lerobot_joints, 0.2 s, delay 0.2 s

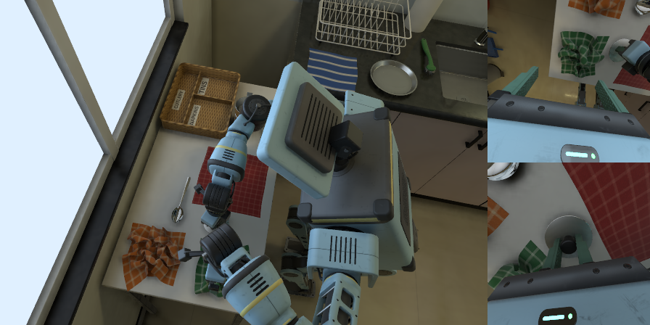R joints 131 -10 -98 76 -81 83 -74, 458 133 21, 0 -1 -100, -35 -94 0, 26. L joints 18 124 37 115 127 -90 41, 404 333 227, 0 0 -100, 0 -100 0, 110. Torso joints 312. Base. Camera 369 554 1183, 3 -50 -87, -98 -19 7
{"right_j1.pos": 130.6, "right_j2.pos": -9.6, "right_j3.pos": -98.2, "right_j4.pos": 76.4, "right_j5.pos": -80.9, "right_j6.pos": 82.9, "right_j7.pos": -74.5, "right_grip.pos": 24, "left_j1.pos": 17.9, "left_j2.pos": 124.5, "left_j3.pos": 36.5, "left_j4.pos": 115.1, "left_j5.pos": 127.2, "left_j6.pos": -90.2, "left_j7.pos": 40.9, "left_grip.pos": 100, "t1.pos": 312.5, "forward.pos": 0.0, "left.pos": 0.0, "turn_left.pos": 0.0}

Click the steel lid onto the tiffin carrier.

{"right_j1.pos": 133.1, "right_j2.pos": -8.9, "right_j3.pos": -95.9, "right_j4.pos": 76.8, "right_j5.pos": -79.0, "right_j6.pos": 85.4, "right_j7.pos": -74.6, "right_grip.pos": 0, "left_j1.pos": 17.9, "left_j2.pos": 124.4, "left_j3.pos": 36.5, "left_j4.pos": 115.1, "left_j5.pos": 127.2, "left_j6.pos": -90.3, "left_j7.pos": 40.9, "left_grip.pos": 100, "t1.pos": 312.5, "forward.pos": 0.0, "left.pos": -0.2, "turn_left.pos": 0.0}
